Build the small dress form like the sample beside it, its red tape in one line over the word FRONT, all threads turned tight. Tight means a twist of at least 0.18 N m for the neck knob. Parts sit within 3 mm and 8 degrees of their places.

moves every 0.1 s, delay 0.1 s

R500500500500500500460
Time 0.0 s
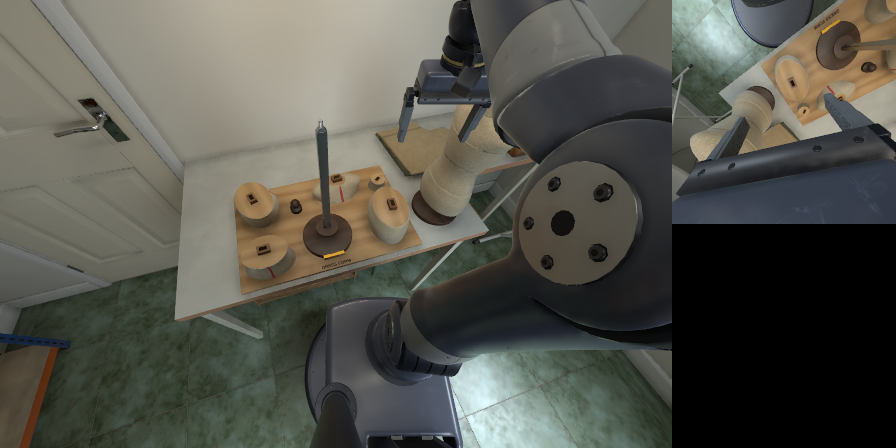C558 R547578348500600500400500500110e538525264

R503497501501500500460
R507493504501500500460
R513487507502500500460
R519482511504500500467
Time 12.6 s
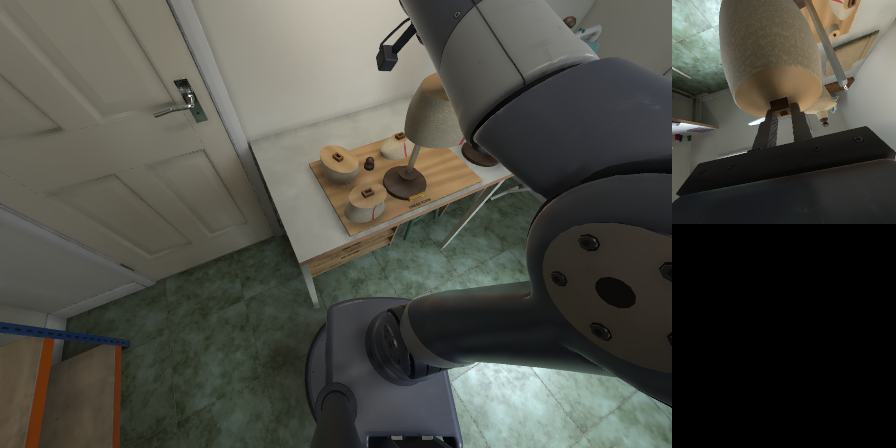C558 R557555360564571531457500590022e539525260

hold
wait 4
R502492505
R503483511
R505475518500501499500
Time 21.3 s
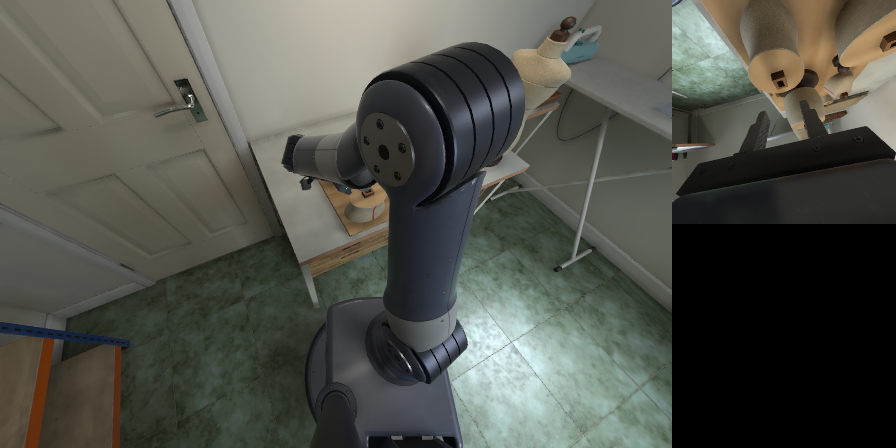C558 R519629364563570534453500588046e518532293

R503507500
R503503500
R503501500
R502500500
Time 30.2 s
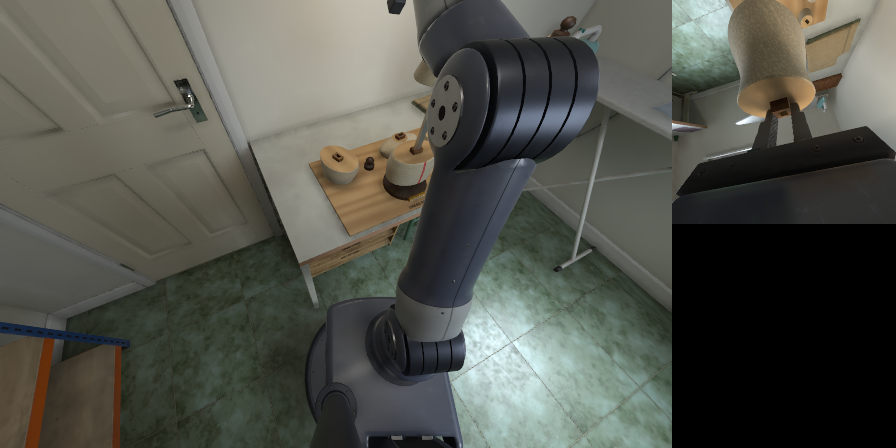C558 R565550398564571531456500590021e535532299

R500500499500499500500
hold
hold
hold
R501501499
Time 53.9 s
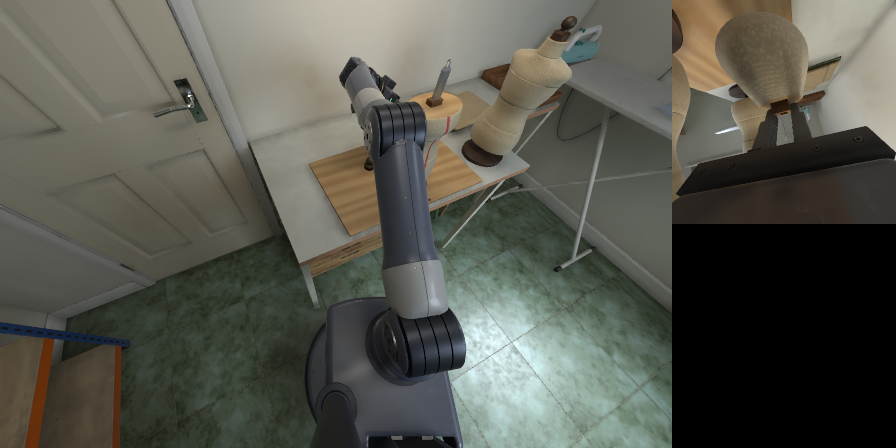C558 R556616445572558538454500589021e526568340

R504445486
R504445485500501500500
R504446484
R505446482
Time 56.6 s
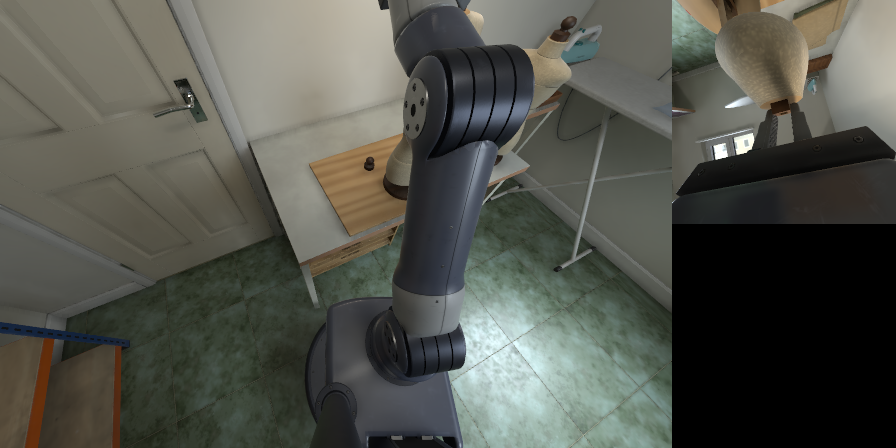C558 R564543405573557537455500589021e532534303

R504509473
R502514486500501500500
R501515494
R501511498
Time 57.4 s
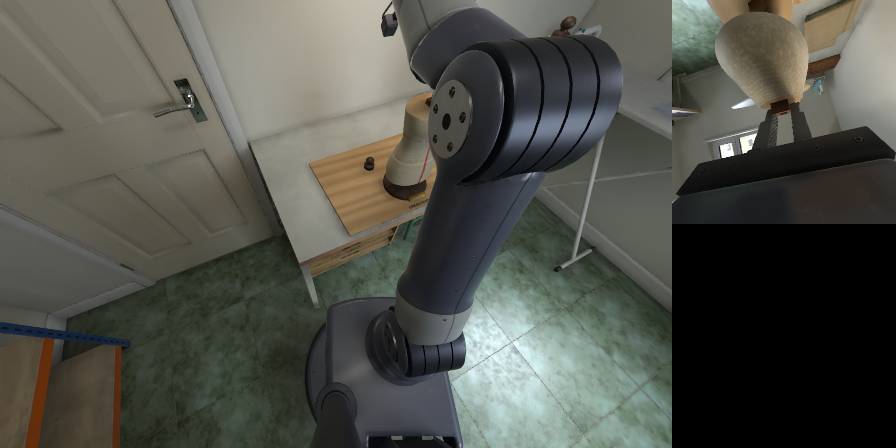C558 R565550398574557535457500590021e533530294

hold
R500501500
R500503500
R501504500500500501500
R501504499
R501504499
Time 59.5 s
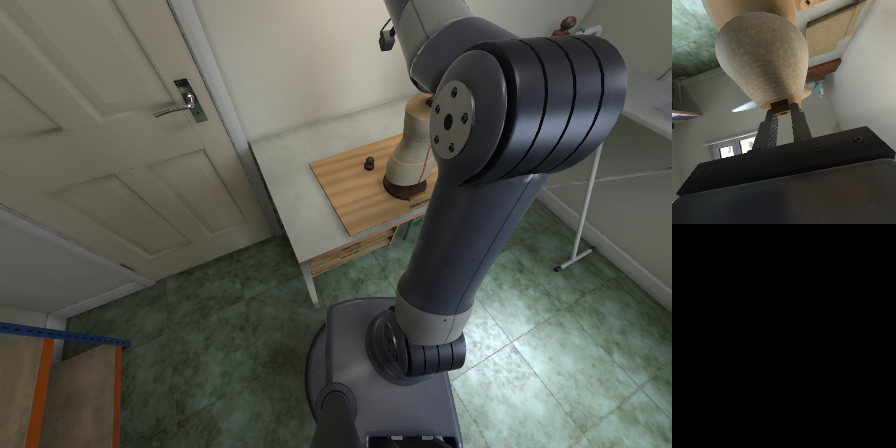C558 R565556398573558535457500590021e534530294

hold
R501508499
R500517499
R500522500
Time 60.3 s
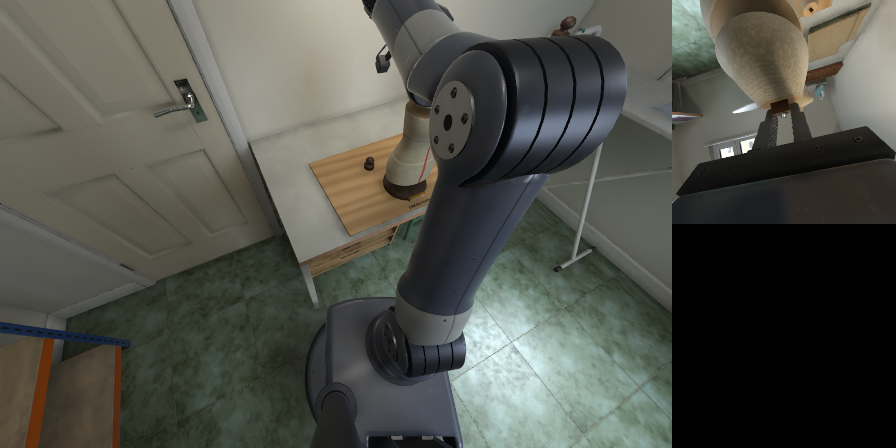C558 R564567398574558535457501590021e533530294

hold
hold
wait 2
R500501500
R500503500501500501500
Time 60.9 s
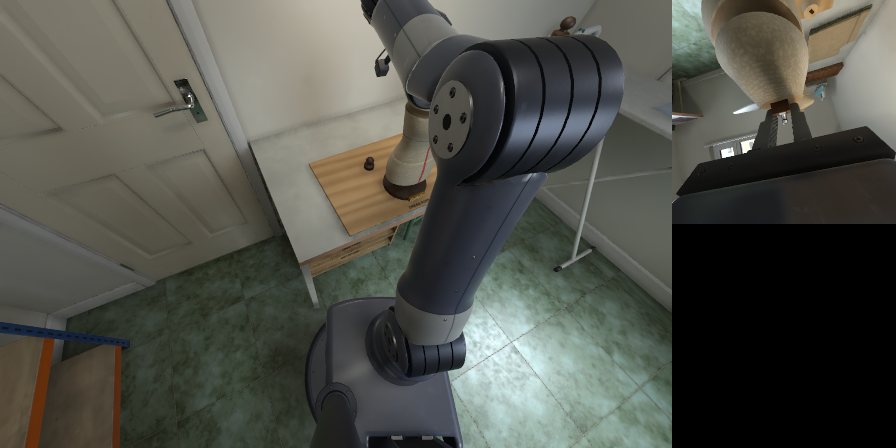C558 R564568398574558535457501590021e533530294

R500504501
R500505501
R500505500
R500505499
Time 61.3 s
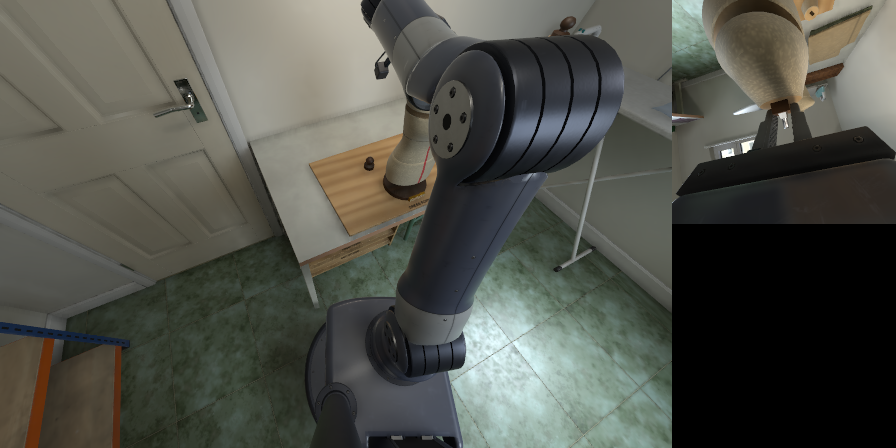C558 R564570398574558535457500590021e533530294

R500505499
R500505499
R500504500
hold
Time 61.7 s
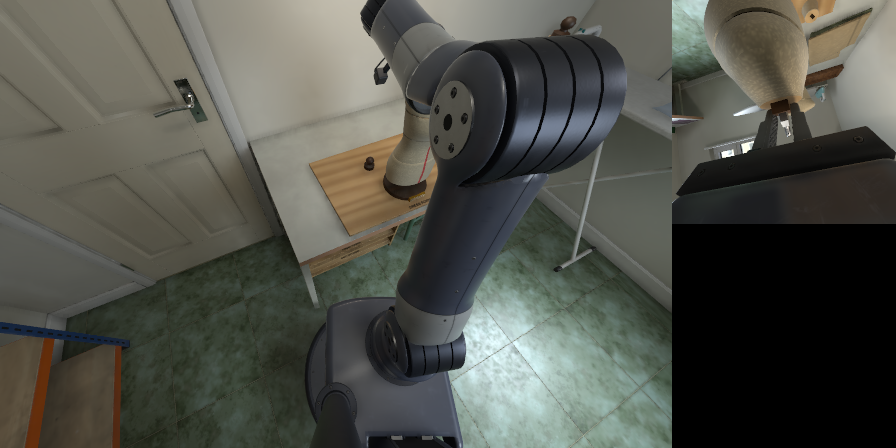C558 R564572398573558535457500590021e534530293

hold
R501501500501499501540
R501501500500499501540
R501500499500500500540
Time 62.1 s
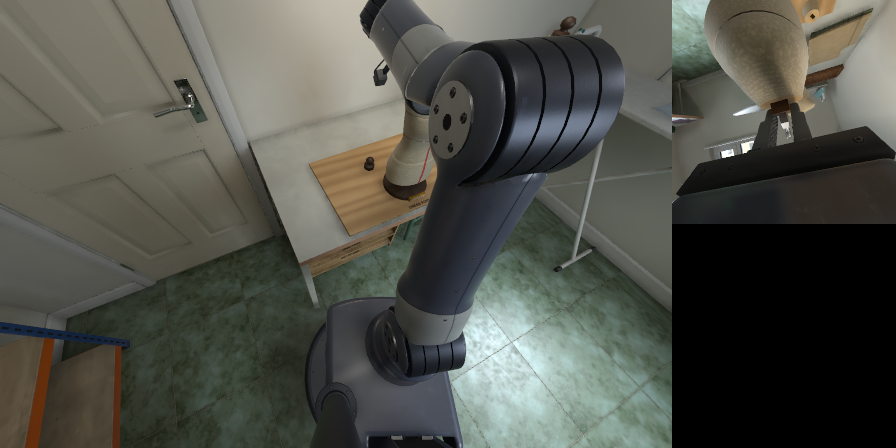C558 R564573398573558536456500590029e534530294

R501498499501500500540
R500497499501500500540
R498496498500500500532
R496494497
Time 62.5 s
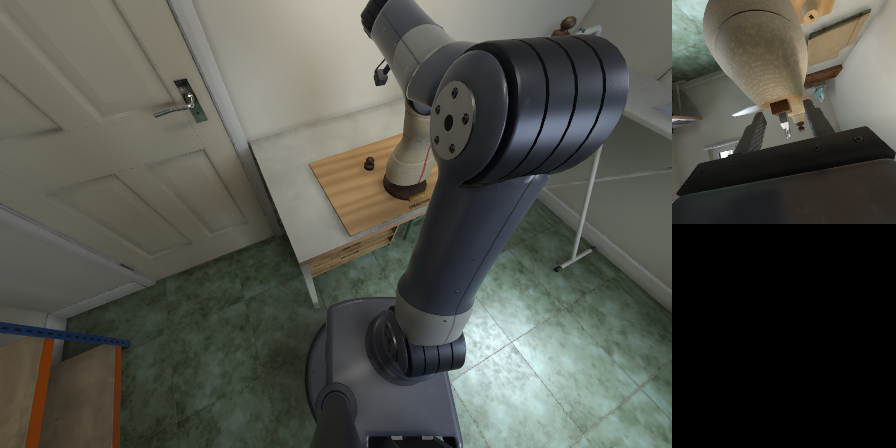C558 R564572398573558536456500590065e533530293

R492488494499499501500
R490482492498498503500
R494487491496494507500
R499497492495490510500
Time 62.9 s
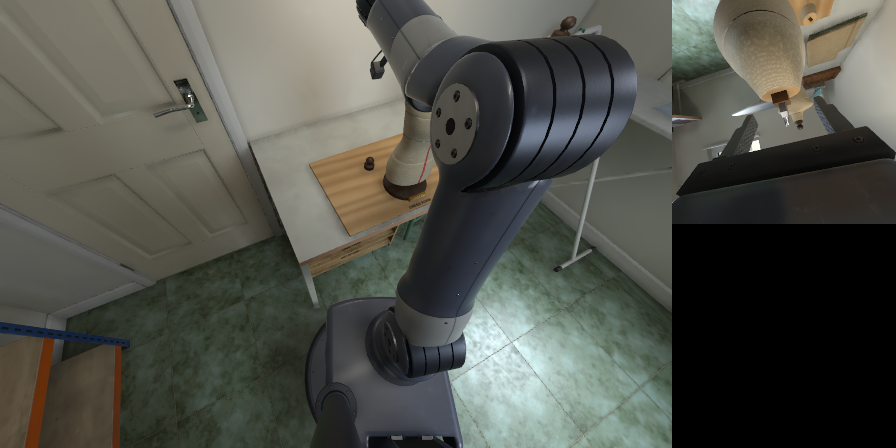C558 R560567396570561536454500589083e534529290

R502502492495491509500
R502503493496494507500
R502502496498497504500
hold
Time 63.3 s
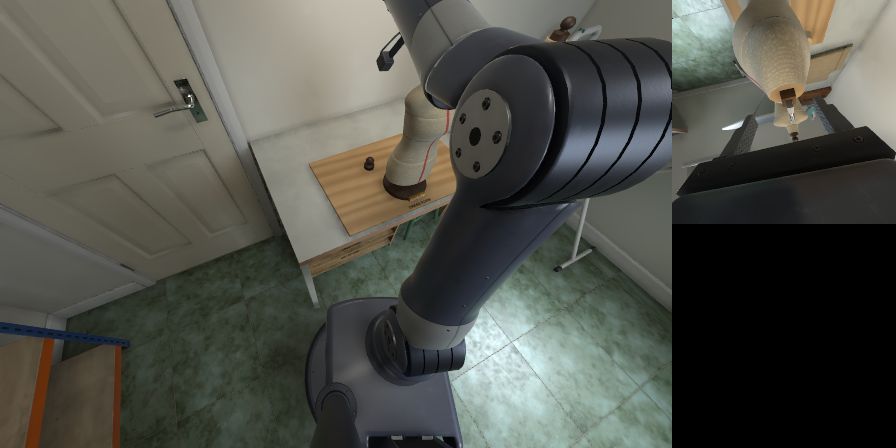C558 R561568393559571539444500583083e536527285

hold
hold
B500497502
B500489510
B500477521
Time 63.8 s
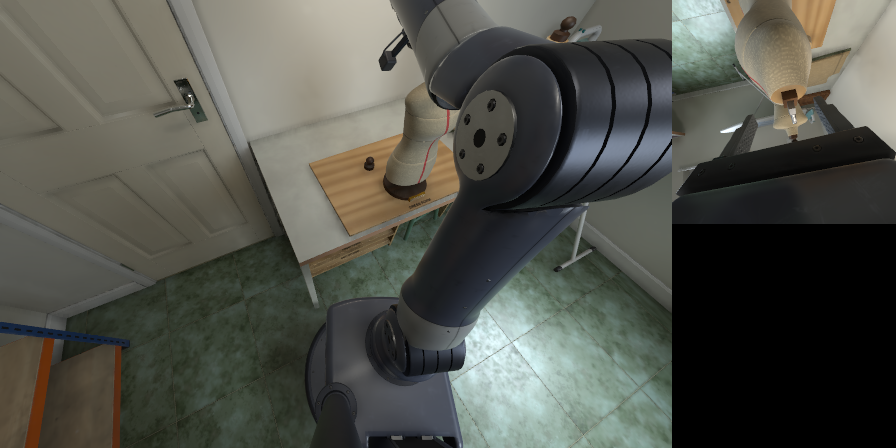C558 R561568393558572540444500583083e537527285

R503500499 B500465531
B500455540
B501447547
B501441553
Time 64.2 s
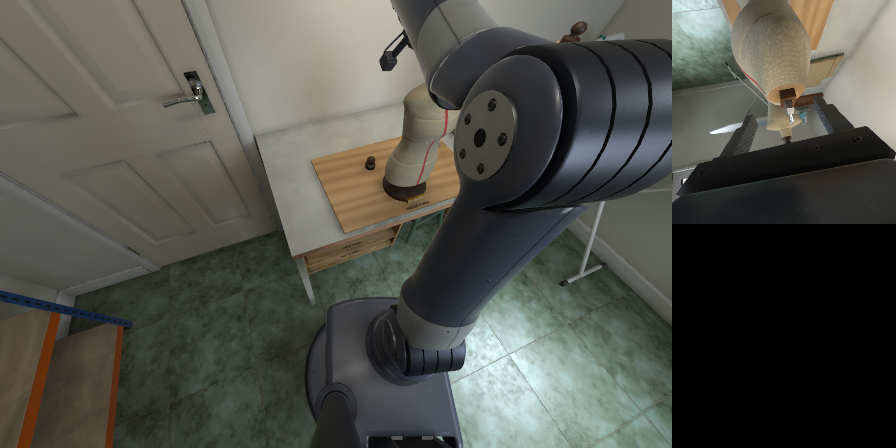C558 R561568393558572539444500583083e536527285

B502437557
B502436558
B502437556
B501441553
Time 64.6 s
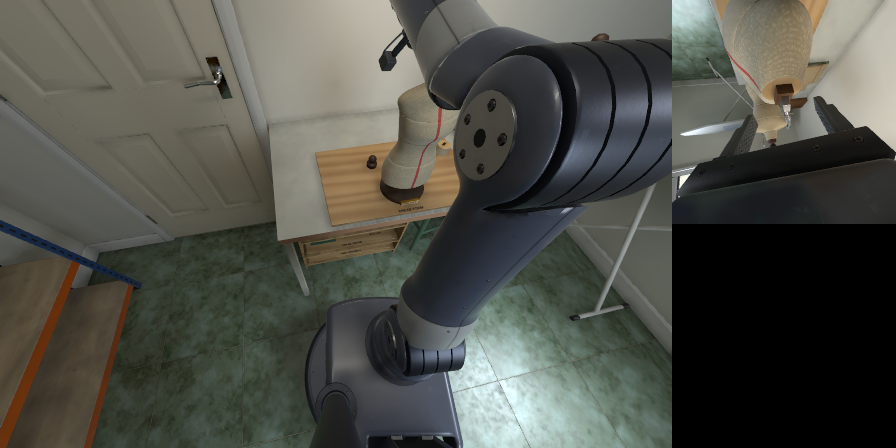C558 R561568393558572539444500583083e538527285

B501447548
B501455541
R499500500 B500464532
B500476522
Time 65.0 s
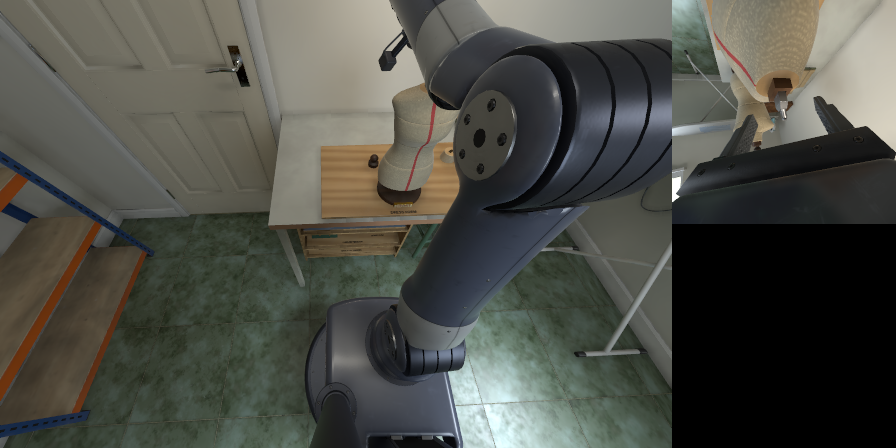C558 R561568393557572540444500583083e537527285

B500488512
hold
hold
hold
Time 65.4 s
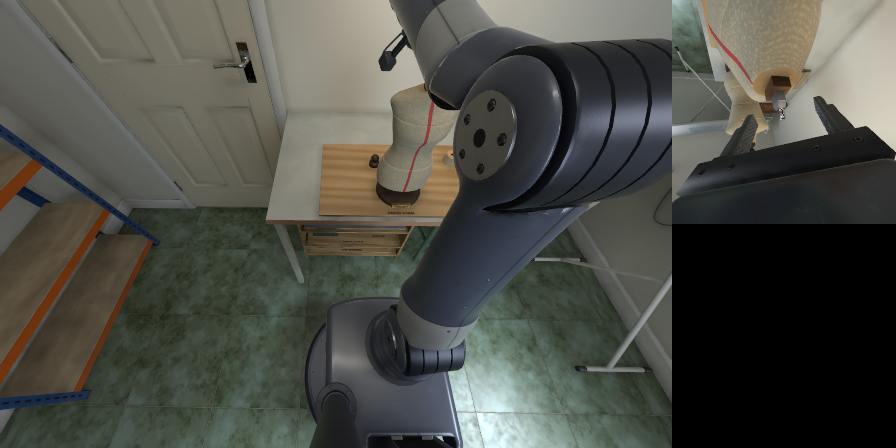C558 R561568393557572540444500583083e536527285

hold
R502499500
R507499502499498502500
R514499504497495504500
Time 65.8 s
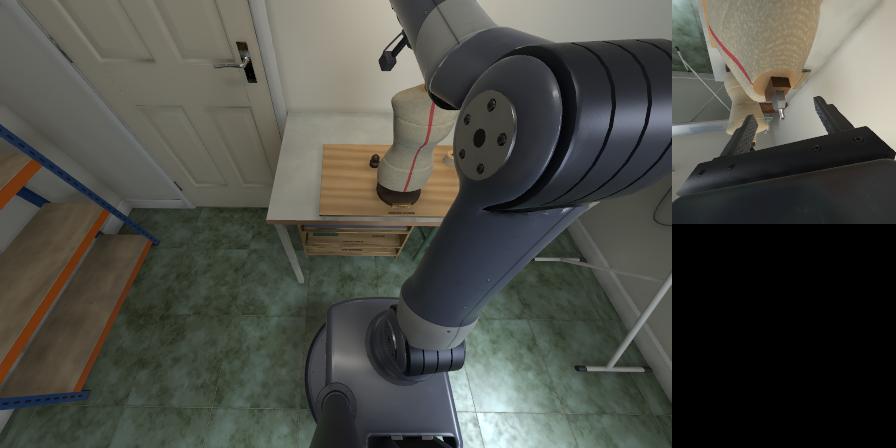C558 R561568393557572540443500582083e536527285

R522499508496492506500
R529501512494489507500
R534507515493486508500
R535513517492484508500
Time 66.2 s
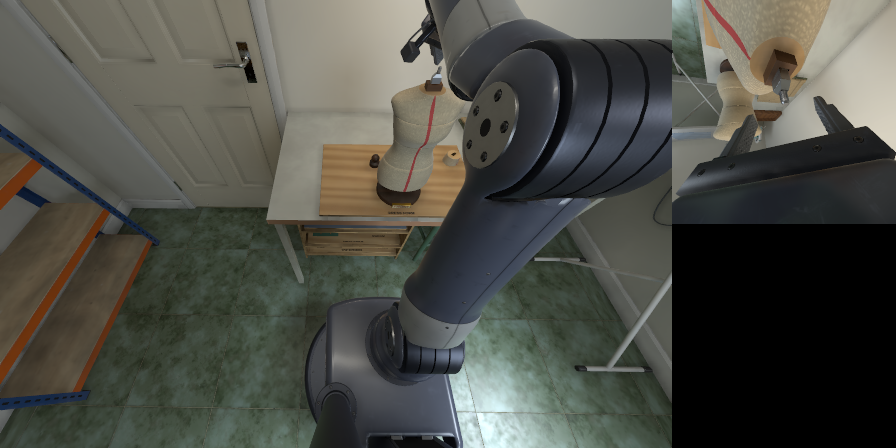C558 R572568397544580541433500574083e541529290

R535518518492482507500
R534523517492482506500
R534526515492481505500
R533530514492481504500
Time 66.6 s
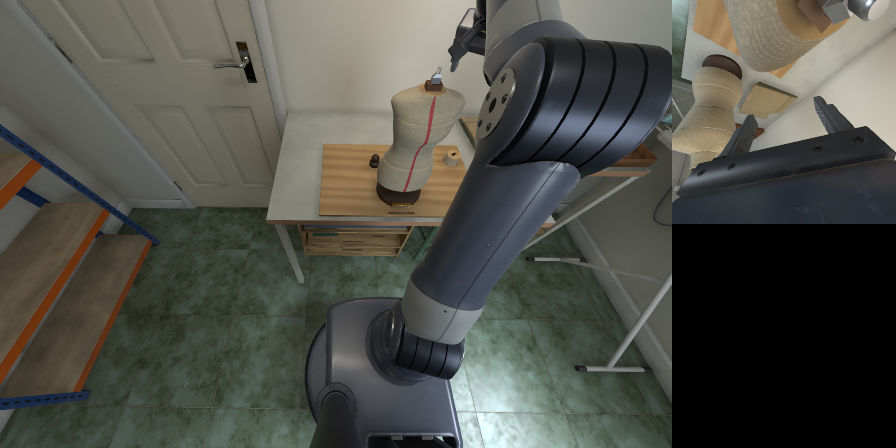C558 R587577405524589539416500554083e550534303

R530534512493481503500
R527538512494481503500
R522542511494482502500
R516547510495483501500
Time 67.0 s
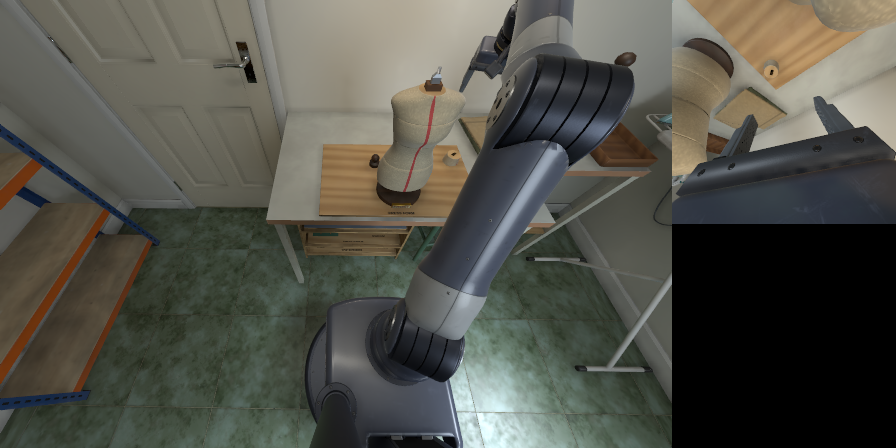C558 R600593411509594534404499527083e561544315

R512550510496485500500
R512551511496487500500
R512551512496489500500
R512551512497491500500
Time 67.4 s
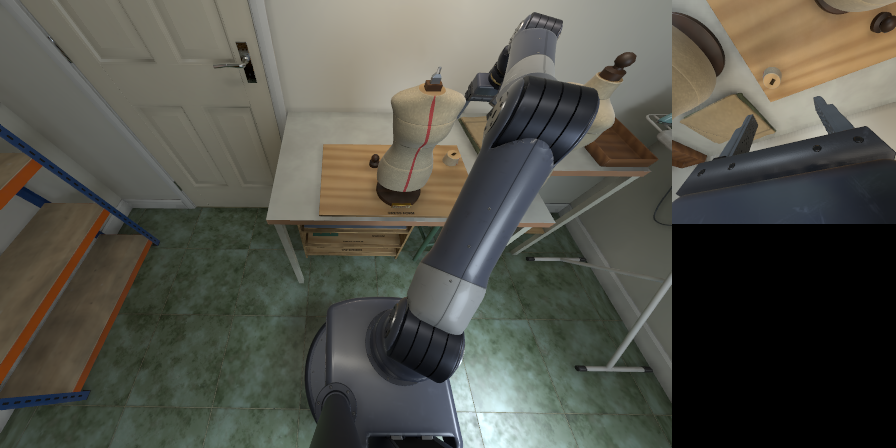C558 R606616416501596528400500505083e568555325

R512551512497492500500
R513550512497493500500
R511544511498495500500
R508535509499496499500
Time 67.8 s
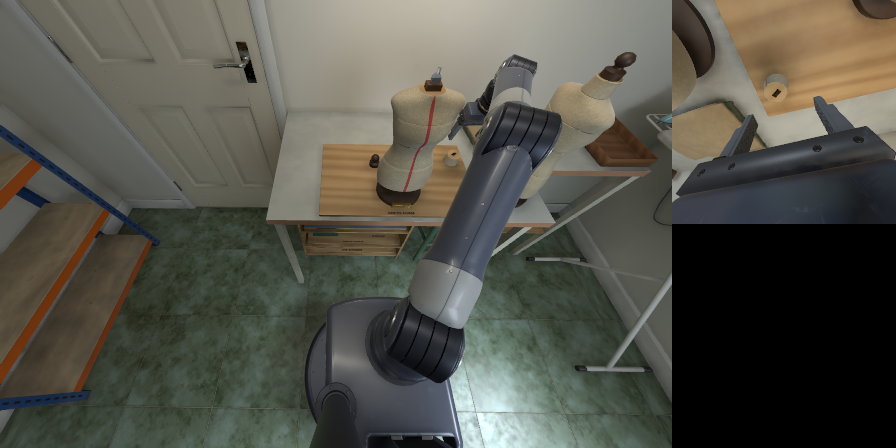C558 R610636420498597523400499495083e572567332

R505525506499497499500
R503519504
R502512502
R501507501
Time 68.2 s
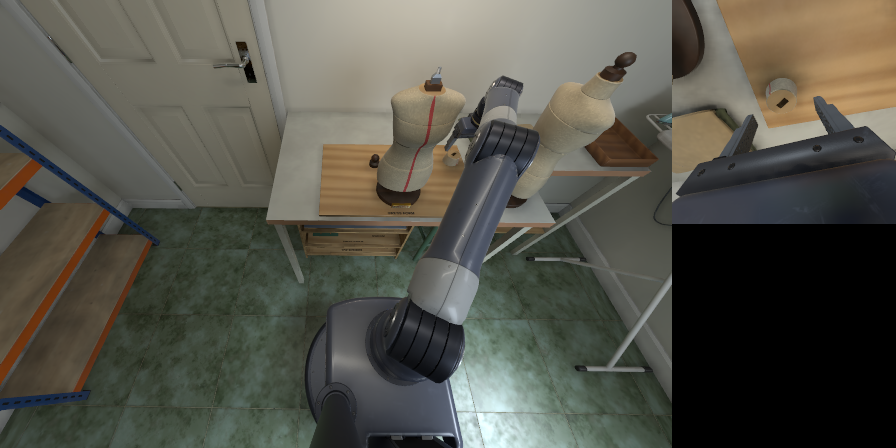C558 R613649424498598521400500490083e575577337

R500503500
hold
hold
hold
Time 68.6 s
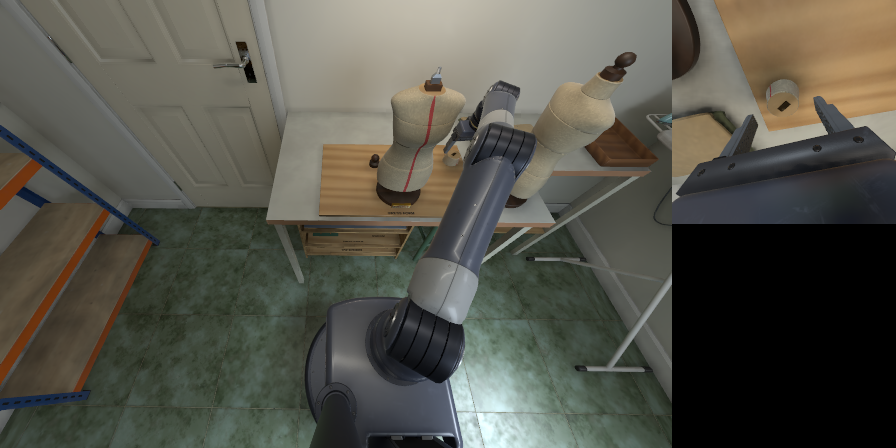C558 R613651424498598522400500490083e576578338

R500499500500499500500
hold
R499500499500500500500
hold
hold
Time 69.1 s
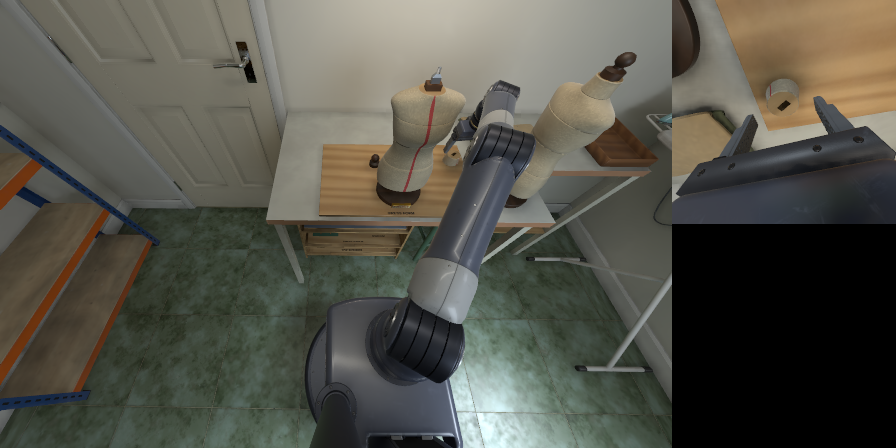C558 R613651424498598522401500490083e576579338

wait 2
R499498499
hold
R499499499
hold
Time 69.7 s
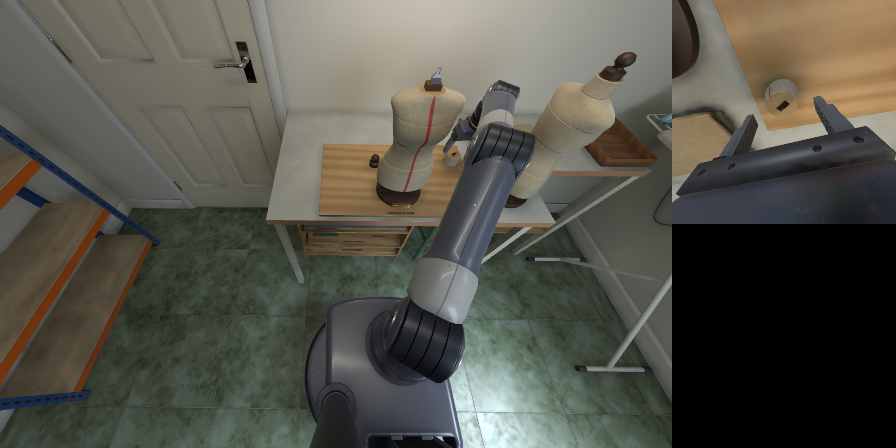C558 R613651424498598522401500490083e575578338

R499499499
hold
R500504500
R501513503
R501520504
R500523504
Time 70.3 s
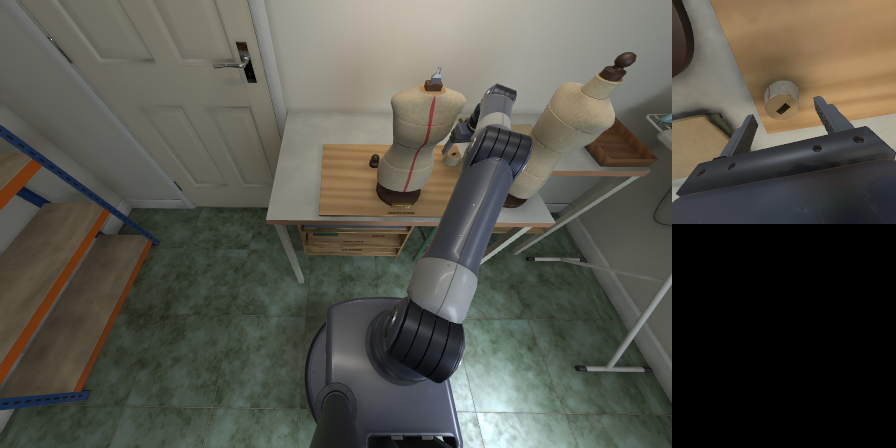C558 R613657425498598521401500490083e576582339

R500519503
R500513502
R500506501
R499502500
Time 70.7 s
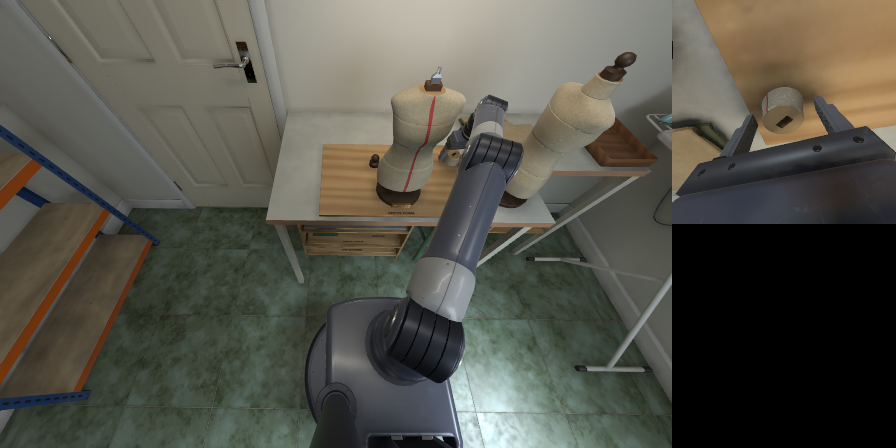C558 R613663427498598521401500490083e576586341

hold
hold
hold
R500499499500501500460
R500499499500501500460
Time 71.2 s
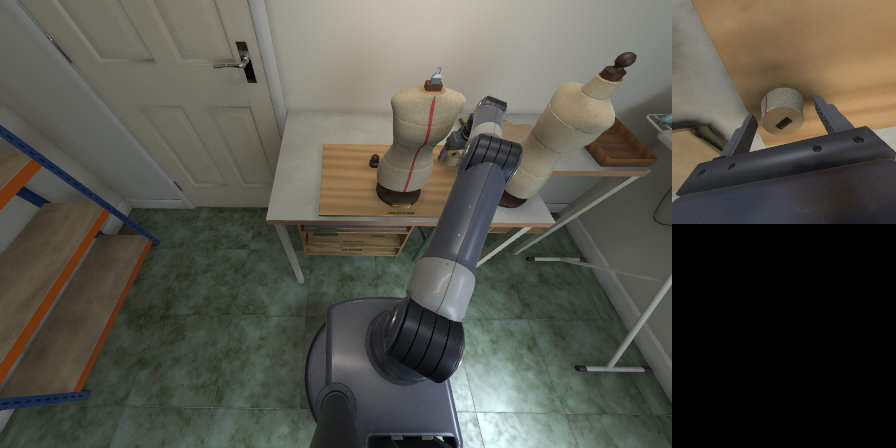C558 R613663427498598522400500490078e576586341

R500499499501500500460
R500499499501500500460
R500499499500500500460
R500499500500500500490
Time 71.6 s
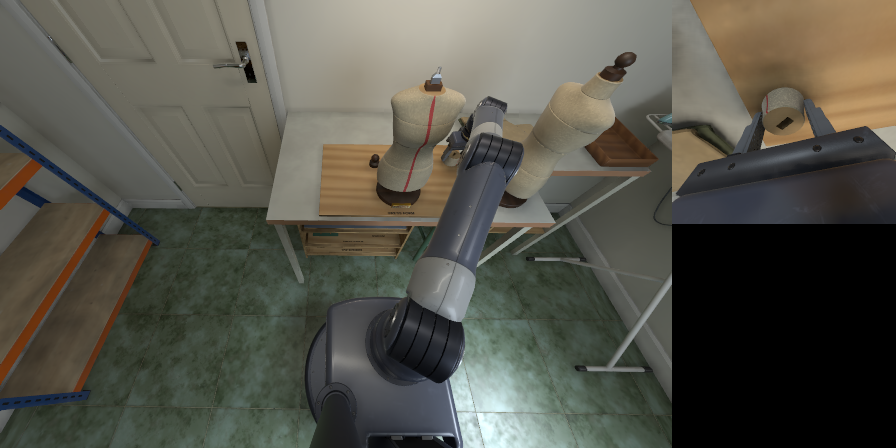C558 R613663427498598522400500490057e576586341

R499495499500500500490
R499488497500500500490
R497477494
R495466490
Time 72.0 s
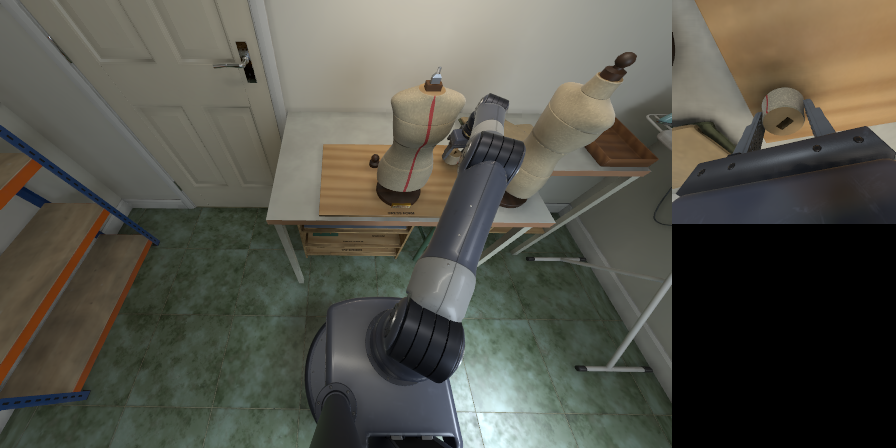C558 R613658426498598522400500490056e576582339

R493456486
R491451482500501500500
R489448479500502500500
R488446479499502500500
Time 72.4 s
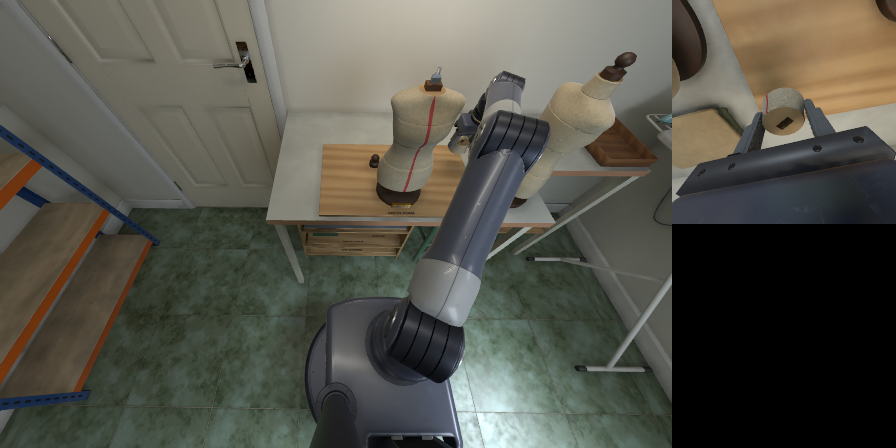C558 R609638419498597523400500492056e572565331

R487446480499503500500
R487446482500504500500
R486445483500506500500
R486444486499508500500
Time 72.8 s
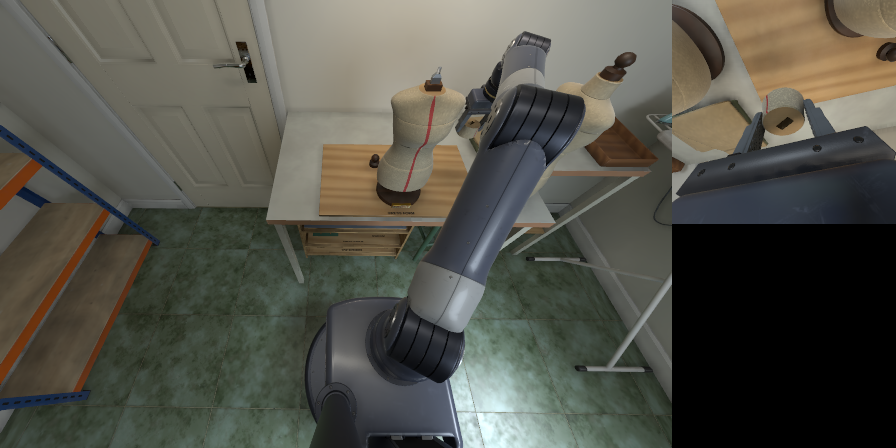C558 R604614412500597522400500498056e566552322

R485445488499509500500
R484445488500510500500
R483445487500511500500
R482447486500511501500
